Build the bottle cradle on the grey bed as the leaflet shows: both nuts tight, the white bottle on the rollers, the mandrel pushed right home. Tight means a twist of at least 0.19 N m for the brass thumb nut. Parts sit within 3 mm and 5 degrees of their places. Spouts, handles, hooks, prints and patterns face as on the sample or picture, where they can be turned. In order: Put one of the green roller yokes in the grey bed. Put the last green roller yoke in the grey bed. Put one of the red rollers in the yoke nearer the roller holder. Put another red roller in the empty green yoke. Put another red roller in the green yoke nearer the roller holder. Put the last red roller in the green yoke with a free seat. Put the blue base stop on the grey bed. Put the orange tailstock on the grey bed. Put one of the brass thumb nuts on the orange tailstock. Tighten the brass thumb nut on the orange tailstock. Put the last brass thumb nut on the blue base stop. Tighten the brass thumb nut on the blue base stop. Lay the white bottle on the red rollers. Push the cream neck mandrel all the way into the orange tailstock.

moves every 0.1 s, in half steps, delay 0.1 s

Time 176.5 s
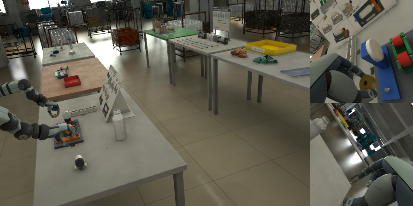C523 R397641498542589520571455554028t512511604i513567605m506536562r492534555e336558431 L322676640499600501435500424014t513479604i513443605m506463553r492464547e241621620

L499522498e499496503
L499506496e500494500
Le502498499
hold
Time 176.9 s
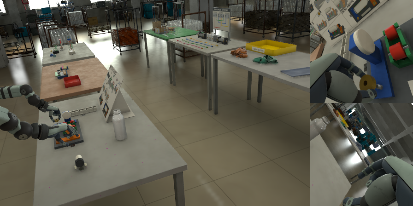C523 R397641498542589520571455554028t512511604i513567605m506536562r492534555e336558431 L322683640499600501435500424014t513479604i513443605m506463553r492464547e240622620

L499498498
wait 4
L499496496
hold
hold
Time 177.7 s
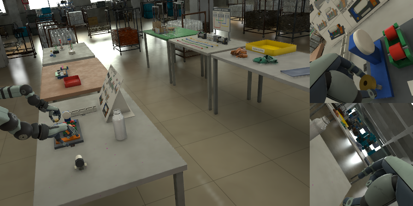C523 R397641498542589520571455554028t512511604i513567605m506536562r492534555e336558431 L322683640499600501435500424014t513479604i513443605m506463553r492464547e240623620

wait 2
L499500496
L498502494
L498504494502498499500
L498506494
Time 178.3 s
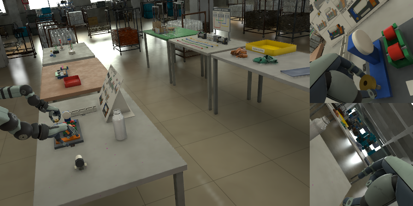C523 R397641498542589520571455554028t512511604i513567605m506536562r492534555e336558431 L322683639499600501436500423014t513479604i513443605m506463553r492464547e240623620

L498508494
L498508494
L499506496
L497506499
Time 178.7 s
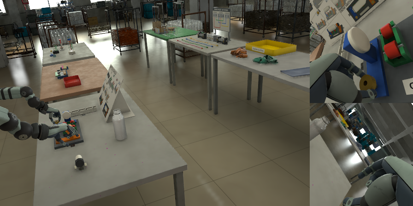C523 R397641498542589520571455554028t512511604i513567605m506536562r492534555e336558431 L322686639499600501436500423014t513479604i513443605m506463553r492464547e241622620

L497506499
L499506496
L499504498
Lt503485496r500499499
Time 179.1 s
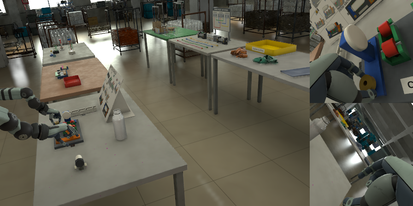C523 R397641498542589520571455554028t512511604i513567605m506536562r492534555e336558431 L322687639499600501436501423014t513479604i513443605m506463553r492464547e241623620

L499498498
hold
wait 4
L497498499500530500500
L497498499500562500500
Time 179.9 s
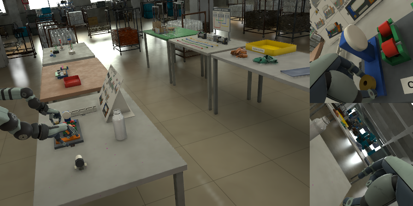C523 R397641498542589520571455554028t512511604i513567605m506536562r492534555e336558432 L322687639499600501436500423014t513480604i513444605m506463553r492463546e241622620

L497498499500572500500
L497500499501574502500
L499500496501574502500
L499498496502568499500
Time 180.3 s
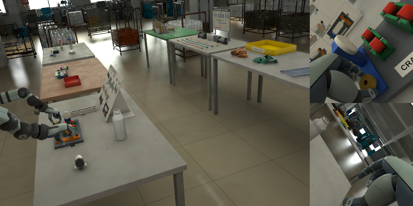C523 R397641498542589520571455554028t512511604i513567605m506536562r492534555e336558431 L322687639499600501407500464014t515479604i513443605m506463553r492463546e234633616

L499498498502542499500
L497498499500514500500t500485496
L497498497500502500500
hold
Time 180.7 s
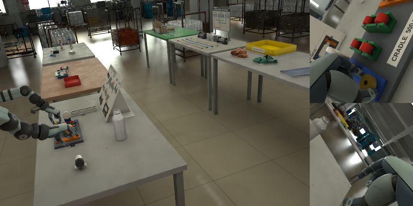C523 R397641498542589520571455554028t512511604i513567605m506536562r492534555e336558431 L322687639500600501400500496014t515479604i513443605m506463553r492463546e235630617

Lt499489497i501511497
Lt500496499i500504499
Lt501500500i501500500
L499500498500498500500t501501500i501500500
L499500498500496500500t501501500i501500500
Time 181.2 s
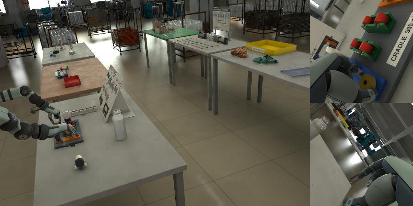C523 R397641498542589520571455554028t512511604i513567605m506536562r492534555e336558431 L322687639500600501400500496016t515480604i513441605m506463553r492463546e235630617

L497498497500492500500t500501500i500499500
L496498495500488500500t500503500i500497500
L494500496500482500500t499507500i499493500m500501503r500501503
L494500496500476500500t498510500i499489499m500501506r500501504
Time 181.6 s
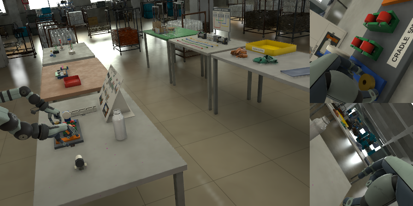C523 R397641498542589520571455554028t512511604i513567605m506536562r492534555e336558431 L321688638499600501401499488019t515482604i513439605m506463553r492463546e234631617

L494498494500472500500t498511500i499489500m500501506r500501504
L494500494500468500500t498511500i500489500m500500505r500501505
L494500494500466500500t499509500i500492500m500500504r500501504
L492500494498466501500r500501504
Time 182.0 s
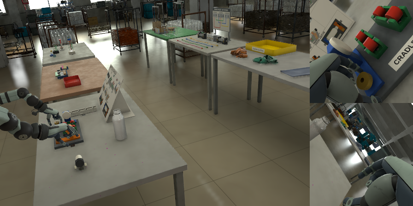C523 R397641498542589520571455554028t512511604i513567605m506536562r492534555e336558431 L320688638499600501406499466037t513495604i512425605m506464560r492465552e232634615

L492500494498466501500
L491500492500468500500m500500501
L488498489500480500500
L485498486
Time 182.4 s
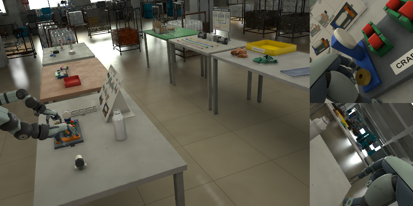C523 R397641498542589520571455554028t512511604i513567605m506536562r492534555e336558431 L318689637499600500417499444043t513499604i512422605m506464562r492466555e232634615

L491498478e494516494
L496498470
L492498469i501505501
L481498473i501508502
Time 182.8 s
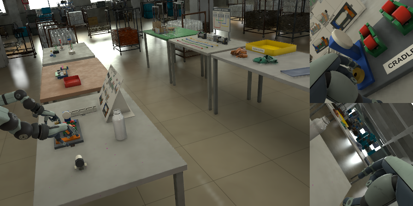C523 R397641498542589520571455554028t512511604i513567605m506536562r492534555e336558432 L317688632499600499418499443046t513499604i512417604m506464562r492466555e231637614

L470498485i500509502
L466500498i498510501
L469500516i498507500
L478502528
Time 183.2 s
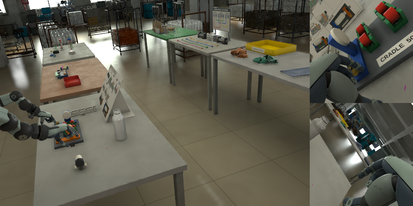C523 R397641497542589520571455554028t512511604i513567605m506536562r492534555e336558431 L312688629499600499417499444041t513499604i515427606m506464562r492466555e227641610

L491502532i497498500
L504502530i497495500
L518502522i497492499
L526500510i499492499
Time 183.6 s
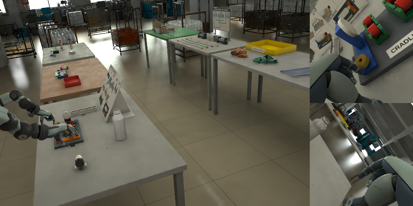C523 R397641498542589520571455554028t512511604i513567605m506536562r492534555e336558432 L310688636499600499418499443040t513499604i511429606m506464562r492466555e226642609

L528498497i500492499
L528498483
L520498470i502498500
L508496466i503501501
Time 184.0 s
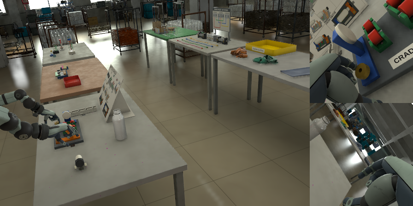C523 R397641498542589520571455554028t512511604i513567605m506536562r492534555e336558432 L316689635499600499418498443045t513499604i509418604m506464562r492466555e230637613

L494496468i504505501
L481498475i503507502
L472500486i501509501
L468500498i499509501
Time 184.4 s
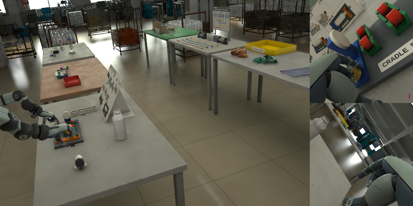C523 R397641497542589520571455554028t512511604i513567605m506536562r492534555e336558431 L315688630499600499417499444046t513499604i516417605m506464562r492466555e229637613

L469500514i497508501e484528482
L475500527i496504500e492520488
L491502532i496499500
L505500530i497497499
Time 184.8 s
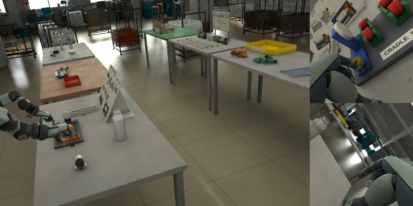C523 R397641497542589520571454554028t512511604i513567605m506536562r492534555e336558431 L310688633499600499417499444040t513499604i514429606m506464562r492466555e225643609

L518500522i498494499
L527500512i499493499
L528498497i500492500
L527496481i502494500
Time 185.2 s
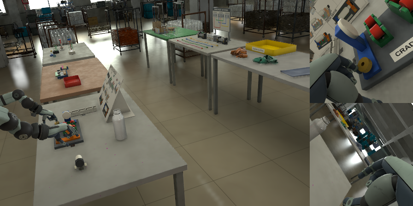C523 R397641498542589520571455554028t512511604i513567605m506536562r492534555e336558432 L314689637499600499418498443042t513499604i510424605m506464562r492466555e228640611

L520496470
L508496466i503502501
L493498466i503504501
L481498475i502506501
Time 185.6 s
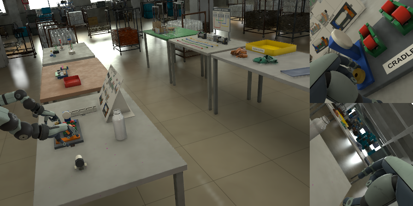C523 R397641498541589520571455554028t512511604i513567605m506536562r492534555e336558431 L317688632499600499418499443047t513499604i512416604m506464562r492466555e231637614

L472498486i501508501
L468500500i499508501
L469500514i498507501
L475500527
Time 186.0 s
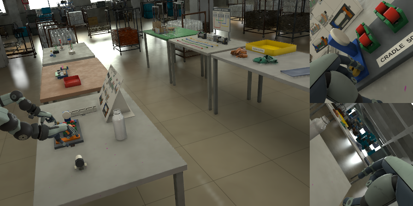C523 R397641497542589520571455554028t512511604i513567605m506536562r492534555e336558431 L312688629499600499417499444042t513499604i517425606m506464562r492466555e227641611

L490502533i497499500
L505500530i497497499
L518500522i496494499
L527498512i497492499
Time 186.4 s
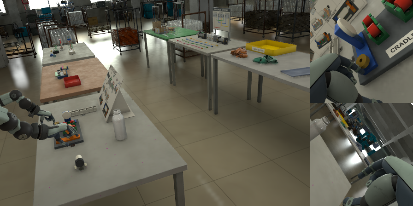C523 R397641498542589520571455554028t512511604i513567605m506536562r492534555e336558432 L310688636499600499418499443039t513499604i513430606m506464562r492466555e226642610

L536496501i499492499e526480521
L539496491i501494499
L527496491
L512496498i502500500
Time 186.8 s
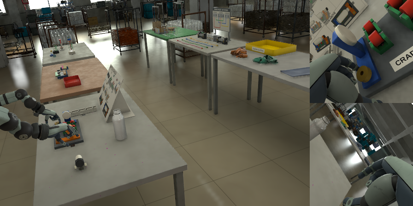C523 R397641498542589520571455554028t512511604i513567605m506536562r492534555e336558432 L318689636498600499418498443044t513499604i511421605m506464562r492466555e231637614

Li502502501
hold
hold
hold
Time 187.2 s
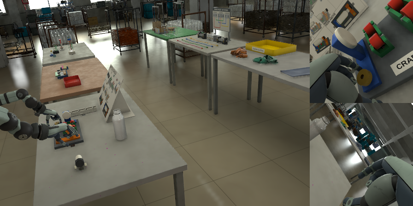C523 R397641498542589520571455554028t512511604i513567605m506536562r492534555e336558432 L319688637499600499418498443044t513499604i513422605m506464562r492466555e233635615

L493498492
L487498487501502497500
L491498478
L496498470
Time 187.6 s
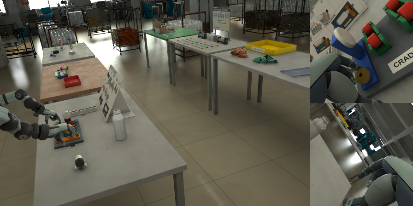C523 R397641498542589520571455554028t512511604i513567605m506536562r492534555e336558431 L317688635500600500417500444044t513499604i513420605m506464562r492466555e231637614

L492498469i500504500
L481498475i500506500
L472498486i499507500
L468498498i498507501
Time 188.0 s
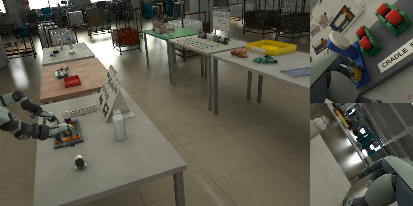C523 R398642497541589520571455554028t512511604i513567605m506536562r492534555e336558431 L316688630500600500417500445045t513499604i515420605m506464562r492466555e229639612

L469500514i498505501
L475500527i497502500
L490502533i497498500
L504500530i497496499
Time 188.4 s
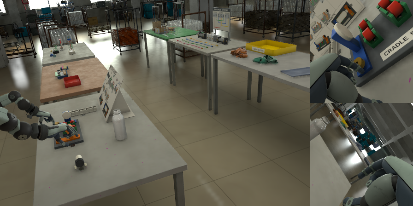C523 R397641498542589520571455554028t512511604i513567605m506536562r492534555e336558432 L310688633500600500417500445040t513499604i514429606m506464562r492466555e225643608

L518500522i498493499
L527498512i499492499
L528496497i500492499e523484518
L528496483i502495500
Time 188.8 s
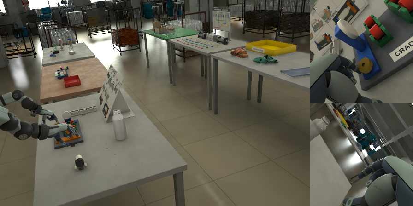C523 R397641498542589520571455554028t512511604i513567605m506536562r492534555e336558432 L314689637500600500417499444043t513499604i510423605m506464562r492466555e227640611

L519496473
L508496466i503501501
L497498463i503504501
L491498467i502505501
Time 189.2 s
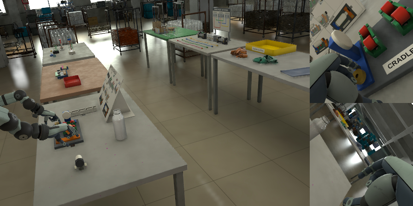C523 R397641498542589520571455554028t512511604i513567605m506536562r492534555e336558431 L318688632500600500417500444046t513499604i512417604m506464562r492466555e230638613

L505498490i501506501
L523498518i500503500
L516498537i499501500
L500498540
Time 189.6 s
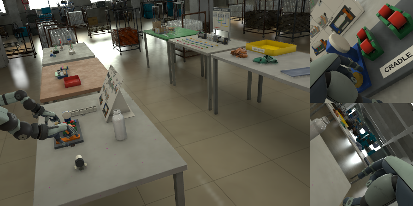C523 R397641498542589520571455554028t512511604i513567605m506536562r492534555e336558432 L320689632500600500417499444043t513499604i514423605m506464562r492466555e232636615

L495496523
L496496506
L497498499
hold
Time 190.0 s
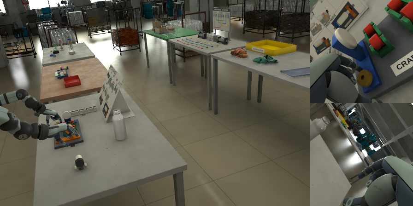C523 R397641498542589520571455554028t512511604i513567605m506536562r492534555e336558431 L319688637500600500417500444043t513499604i513422605m506464562r492466555e232635615

hold
hold
L502498499500488500500t500497500i500504500
L504498501500476500500t500495500i500505500
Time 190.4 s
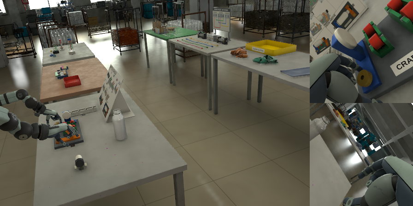C523 R397641498542589520571455554028t512511604i513567605m506536562r492534555e336558431 L319689637500600499418499443043t513499604i513422605m506464562r492466555e232636615

L505498503502472499500i500505500
L507500502500470500500t500495500i500505500
L506500500500470500500t500496500i500505500
L505500503500472500500t500496500i500505500
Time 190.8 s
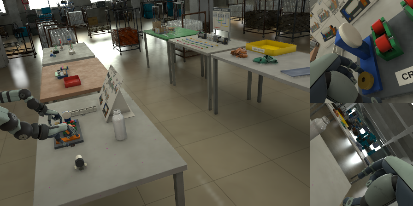C523 R397641498542589520571455554028t512511604i513567605m506536562r492534555e336558431 L321689638499600500432499426034t513493604i513429605m506464562r492466555e237629618

L505500503500472500500t500496500i500505500
L504498501500474500500t500496500i500505500
L502498499500484500500t500496500i500505500
Lt500496500i500505500e515480501
